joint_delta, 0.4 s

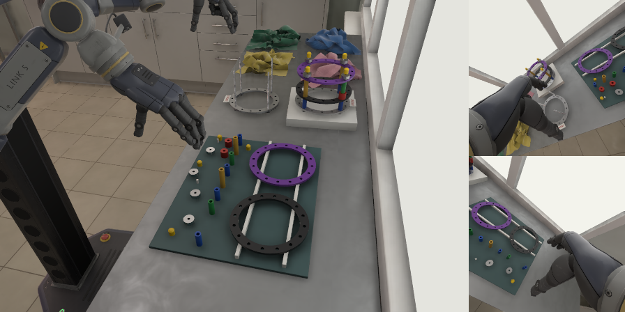R joints 48 79 -54 96 57 -96 33, 541 -247 283, 0 0 -100, 100 0 0, 96, tips 15 -12 123, 21 106 124, 4 106 125, -13 107 122, -28 104 102. L joints 55 85 -56 101 66 -96 37, 507 254 307, 0 0 -100, -100 0 0, 96, tips 15 12 123, 23 -106 124, 6 -106 125, -10 -41 67, -21 -39 60. Torso joints 663. Base. Camera 772 -744 641, -17 77 -62, 98 18 -4

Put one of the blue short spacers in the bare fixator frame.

R503500502506502497501500 L502501502505502497503500t500500500i499500500m500500500r500500500l500500500 B583511479
